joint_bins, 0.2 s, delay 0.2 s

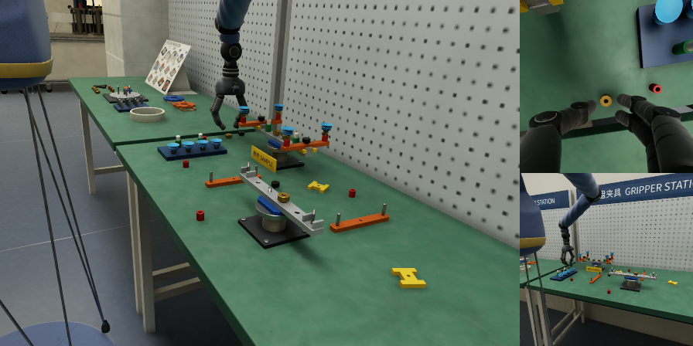R joints 91 -8 -119 74 -62 8 6, 750 243 61, 1 0 -100, -98 20 -1, 31, tips 0 -27 176, 15 27 178, -15 26 178. Torso joints 836. Base. Camera 152 -1046 446, 46 80 -38, 88 -48 6

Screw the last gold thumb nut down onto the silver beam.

124 127 126 124 130 127 126 53 128 128 128 128 128 128 128 128 128 128 128 128 128
